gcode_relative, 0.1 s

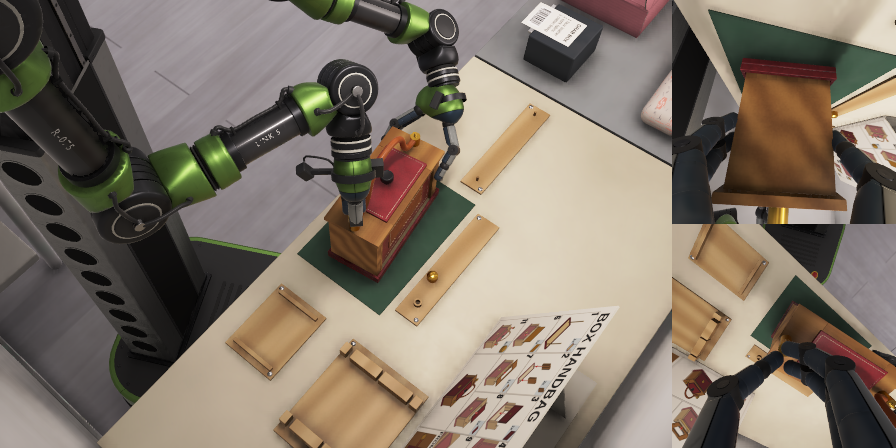R 387 -19 986, 0 0 -100, -30 95 0, 0, tips 0 -9 145, 12 6 146, -12 6 145. L 453 179 872, -26 -77 -59, 95 -32 0, 94, tips 0 56 146, 12 -55 147, -12 -55 147. Base. Camera 551 -637 2039, -15 48 -86, 97 24 -4

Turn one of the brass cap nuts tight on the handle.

T1 G91 G1 X0.6 Y0.5 Z0.3 A0.0 B0.0 C11.8 S0.0
T2 G91 G1 X0.0 Y0.0 Z0.0 A0.0 B0.0 C0.0 S79.4
